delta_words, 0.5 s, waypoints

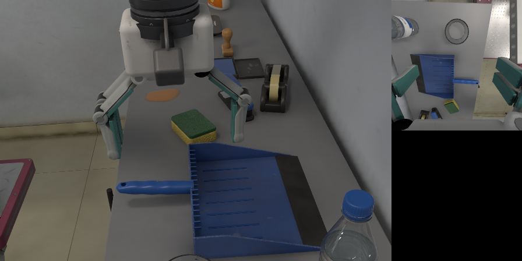R -35 285 408, 0 100 0, -100 0 -7, 120. Camera 552, -3 55 83, 100 5 0

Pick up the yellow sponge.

R right 1 down 29 away 120 ccw 7 close 30
